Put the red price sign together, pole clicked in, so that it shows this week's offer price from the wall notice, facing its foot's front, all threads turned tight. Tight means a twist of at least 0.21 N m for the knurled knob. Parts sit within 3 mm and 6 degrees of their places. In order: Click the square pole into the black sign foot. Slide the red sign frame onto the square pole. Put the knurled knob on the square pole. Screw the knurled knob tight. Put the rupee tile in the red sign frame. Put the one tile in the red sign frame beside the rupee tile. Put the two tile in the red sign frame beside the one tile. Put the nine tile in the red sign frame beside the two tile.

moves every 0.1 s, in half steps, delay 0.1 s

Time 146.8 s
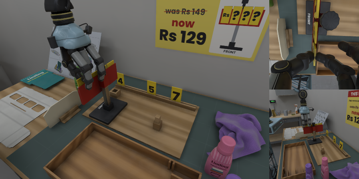C534 R451566374505600496586494449000t500489675i530563678m500511675r470562678e397410319

R500512500
hold
hold
Rt500490500m500505499
Rt500492499
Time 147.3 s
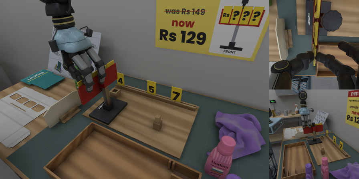C534 R451568374505600496586494449000t500490675i530563678m500511675r470562678e399410320

Rt500494498
Rt500490500m500507501
Rt500493501m500506502
Rt500495502m500504502
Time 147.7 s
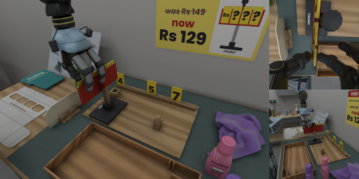C534 R451568374505600496586494449012t500481674i530563678m500517675r470562678e399411320

Rt500499502m500501502
Rt500500501m500500502
hold
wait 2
R500484500t500498500i500529497m500502500r500529497
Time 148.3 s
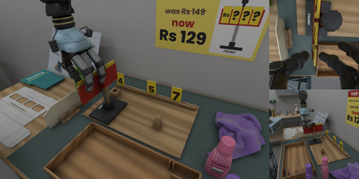C534 R451568374505600496586494449021t500477676i530563678m500521678r470562678e399410320

R500464500t500495500i500555485m500506500r500555485
R499442498t500491500i500553480m500509500r500554480
R493432492t500489500i500529484m500511500r500531483
R475430474t500488500i500514489m500511500r500514490
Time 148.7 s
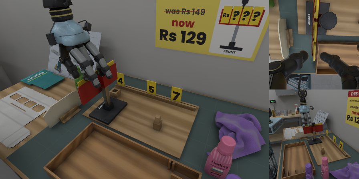C534 R451561374505600496586493449030t500473676i530611667m500526678r470611667e394409317

R454434455500500500500t500488500m500511500
R439444442t500488500i500504497m500511500
R438454440t500488500m500512500
R447466448t500490500m500509500e407506453
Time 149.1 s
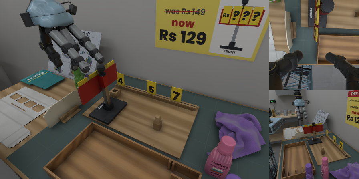C534 R442547365506600497586493449056t500459676i530625657m500539678r470625657e374407304

R456476458t500494500
R468484469
R478488477
R488494486
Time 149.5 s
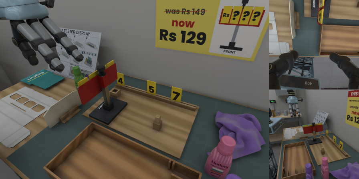C534 R433542356506600497586493449073t500451676i530625657m500547678r470625657e356408295

hold
hold
hold
hold
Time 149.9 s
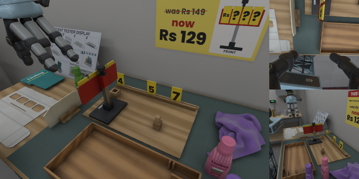C534 R431541355505600496586493449074t500450676i530625657m500548678r470625657e354408294

hold
hold
hold
hold
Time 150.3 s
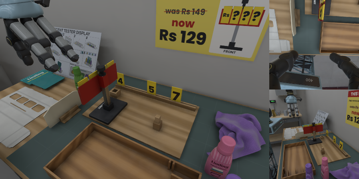C534 R431541355505600496586493449074t500450676i530625657m500548678r470625657e354408294

hold
hold
hold
hold
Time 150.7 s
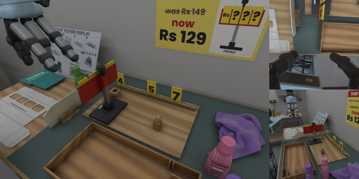C534 R431541355505600496586493449074t500450676i530625657m500548678r470625657e354408294

done
